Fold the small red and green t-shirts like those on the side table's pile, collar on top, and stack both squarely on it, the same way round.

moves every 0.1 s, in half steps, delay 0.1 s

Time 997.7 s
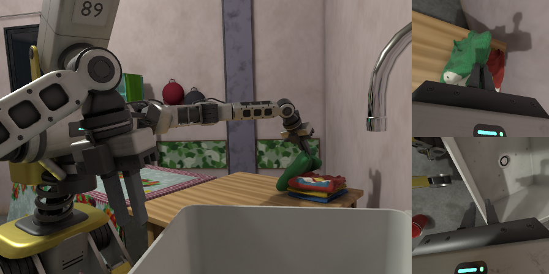C508 R471548367517599503591486461022e409529331 L598564571546584528572483432006e501519551

L516494484497500498500
L517492482
L519492483498500496500
L518496480498500496500
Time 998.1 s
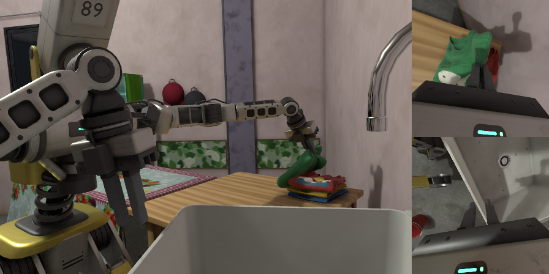C508 R471548367517599503591486461022e409529331 L602563568547584526571481433006e504520548

L516496484498500496500
L510498490
hold
hold
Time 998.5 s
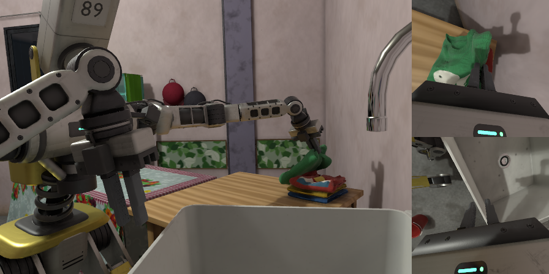C508 R471548367517599503591486461022e409529331 L605562564549584525571479433006e506521546

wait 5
L507500492498500499500
L514500487498500496500
L516500484498500496500
L514502487498500496500
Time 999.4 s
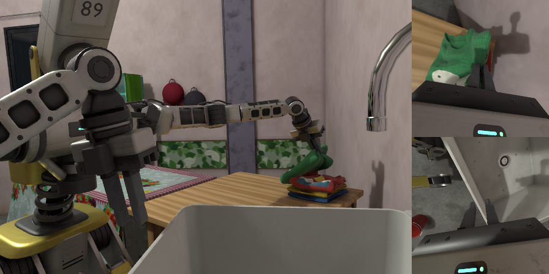C508 R471548367517599503591486461022e409529331 L606562563549584524571477433006e507521545

L514504487498500496500
L513504489497500498500
L510504490497500498500
L510504490498500496500
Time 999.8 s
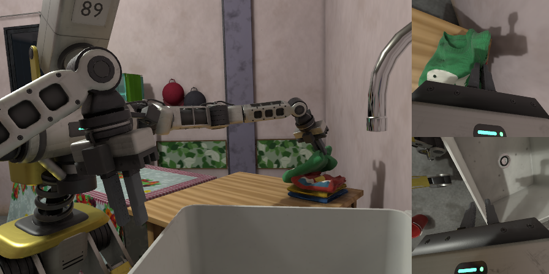C508 R471548367517599503591486461022e409529331 L609563560551583522570475433006e510522543

L509508492498500496500
L508510493498500496500
L507512492
L507512492497500498500
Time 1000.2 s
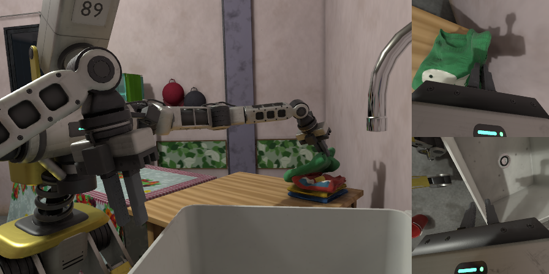C508 R471548367517599503591486461022e409529331 L611565558553582521570472434006e510523541

L507516492
L506518494498500496500
L505520496
L503518499
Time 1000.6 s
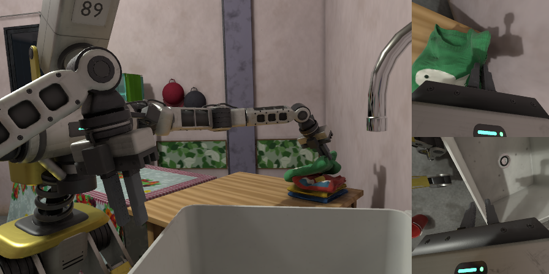C508 R471548367517599503591486461022e409529331 L613568557554582520569470434006e511524541

L504512498498500499500
L501504498
hold
hold
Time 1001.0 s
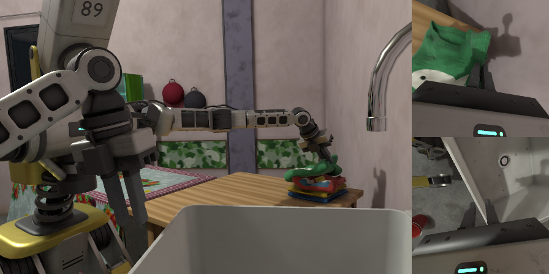C508 R471548367517599503591486461022e409529331 L613571556555582519569469435006e511525540

hold
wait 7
L500506500
L500510500
L500514500
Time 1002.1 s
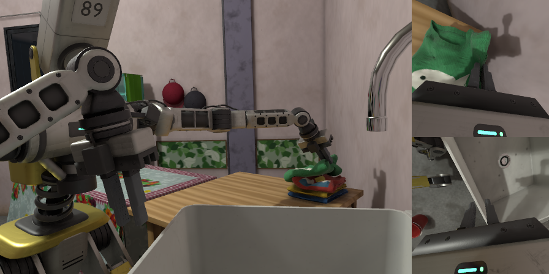C508 R471548367517599503591486461022e409529331 L613572556555582519569469435006e511525540

L499514502498500499500
L497512501
L497512501
L500512500
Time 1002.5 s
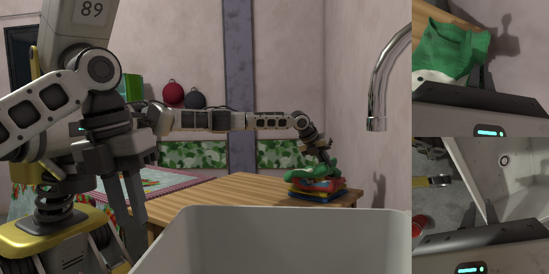C508 R471548367517599503591486461022e409529331 L613574557555582519569468435006e511526541

L500512500499500497500
L500512500
L499512502
L500514500
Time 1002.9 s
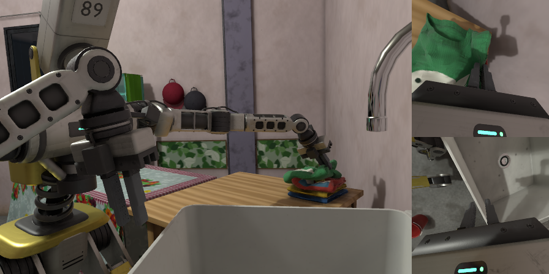C508 R471548367517599503591486461022e409529331 L613577557556581518569468435006e510526541

L498512499
L498508499498500499500
hold
hold
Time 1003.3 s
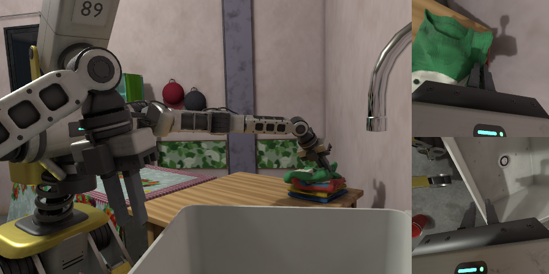C508 R471548367517599503591486461022e409529331 L612579557556581518569467435006e510527541

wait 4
L498488503502500501500
L496476507e496484507
L492472509501500503500
L491474508502500504500
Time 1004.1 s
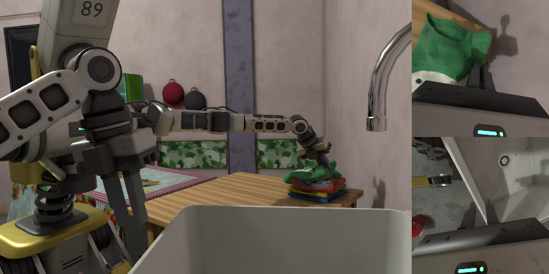C508 R471548367517599503591486461022e409529331 L612577557555581519569468435006e510526542

L491478508
L491478508503500502500
L490478510502500504500
L489478512
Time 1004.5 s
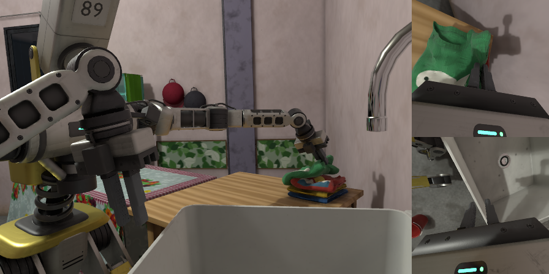C508 R471548367517599503591486461022e409529331 L610572559553582521570471434006e508523544

L488480514502500504500
L488480514504500505500
L486480513504500505500
L484482516504500505500
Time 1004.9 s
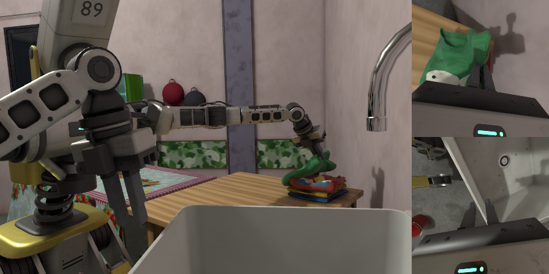C508 R471548367517599503591486461022e409529331 L607567562551583522570475434006e507522545

L483484518504500505500
L481484517503500506500
L481486517503500506500
L481488517504502505500
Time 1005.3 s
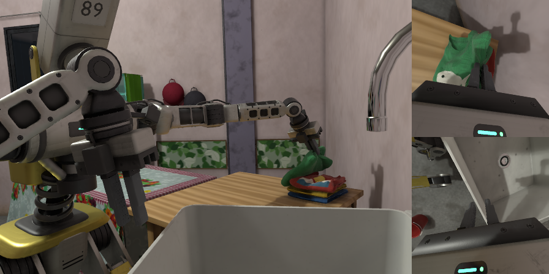C508 R471548367517599503591486461022e409529331 L603563566547584525571480433006e505521547

L480490519504502505500
L481492521504500505500
L482492520503500506500
L479494520503500506500
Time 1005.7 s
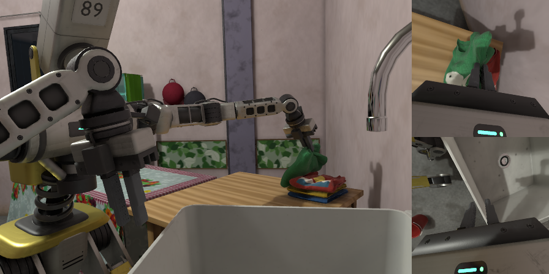C508 R471548367517599503591486461022e409529331 L599561570545585527571484432006e503519549

L478494522503500506500
L475496523503500506500
L478496522504500505500
L478496522504500505500
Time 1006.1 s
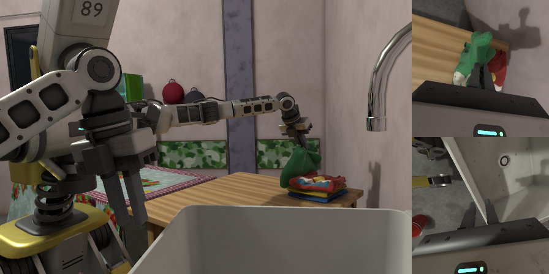C508 R471548367517599503591486461022e409529331 L595560574541587529572489431006e501518551

L486498513502500504500
hold
hold
hold
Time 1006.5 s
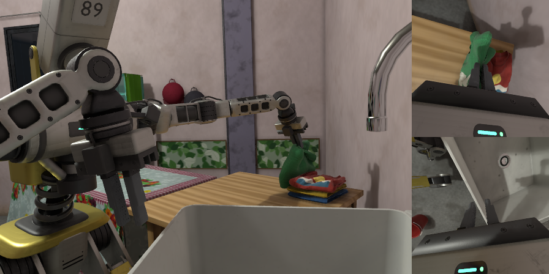C508 R471548367517599503591486461022e409529331 L592559577539587531572492431006e499518553

hold
L500500500
hold
hold
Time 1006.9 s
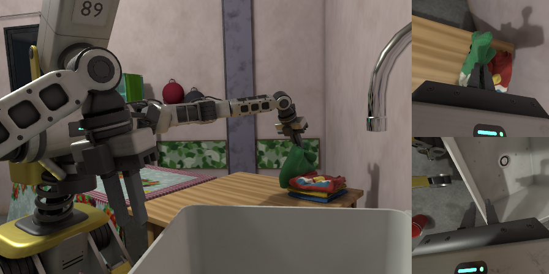C508 R471548367517599503591486461022e409529331 L592559577539587531572492431006e499518553

hold
hold
hold
hold
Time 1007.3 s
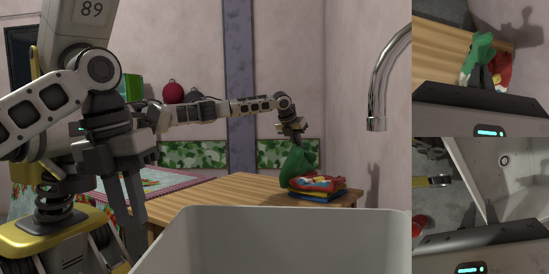C508 R471548367517599503591486461022e409529331 L592559577539587531572492431006e499518553

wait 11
L493496508502500501500
L486490513
L486488513502500504500
L491488508
L495486504
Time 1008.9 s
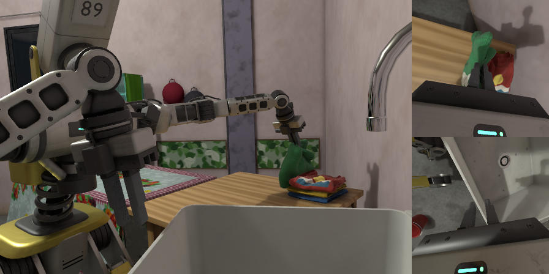C508 R471548367517599503591486461022e409529331 L589558579538587532572494431006e497517554

L499484502
L501484498
L501484498
L503486499
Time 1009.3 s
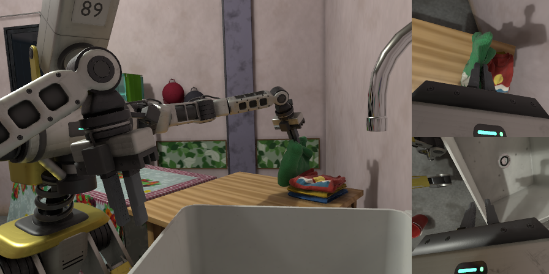C508 R471548367517599503591486461022e409529331 L589554580537587532572494431006e498517554

L504490498
L507496492499500497500
L510500490498500496500
L512502486496500495500
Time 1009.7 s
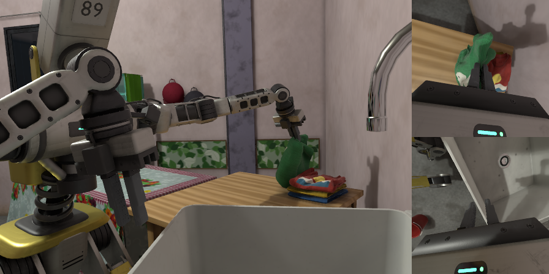C508 R471548367517599503591486461022e409529331 L590552579538587531572493431006e499517553

L518502480496500495500
L522502478496500495500
L525504477496500495500
L525504477497500494500
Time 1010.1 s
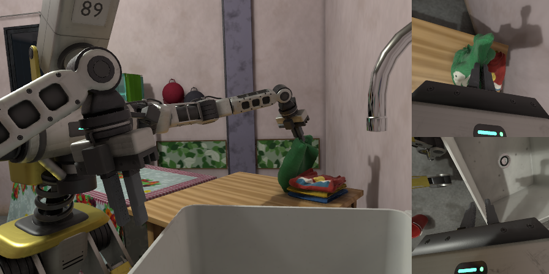C508 R471548367517599503591486461022e409529331 L594553575541587529572489431006e501518552

L522504478497500494500
L519504479496500495500
L517506482496500495500
L516508484497500494500
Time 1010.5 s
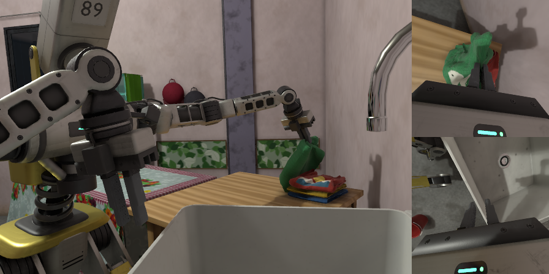C508 R471548367517599503591486461022e409529331 L599554570545586526571483432006e504519549

L516512484497500494500
L517514482497500494500
L517514482497500494500
L516514484496500495500
